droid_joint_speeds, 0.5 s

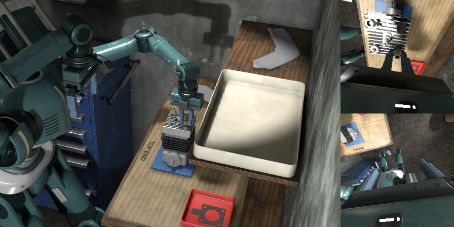R joints 164 32 -117 89 -31 110 -128, 311 -166 527, 0 0 -100, 0 -100 0, 110. L joints 104 44 -96 91 -80 92 -47, 503 224 222, 1 -1 -100, 100 -7 1, 22. Torso joints 421. Base. Camera 799 -1071 1240, -21 77 -60, 96 29 3

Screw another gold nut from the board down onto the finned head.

[0.00, 0.00, 0.00, 0.01, 0.00, 0.00, 0.00, 0.00, -0.03, 0.00, 0.04, 0.00, -0.01, 0.01, -0.74, 1.00, 0.002, 0.000, 0.000, 0.000]
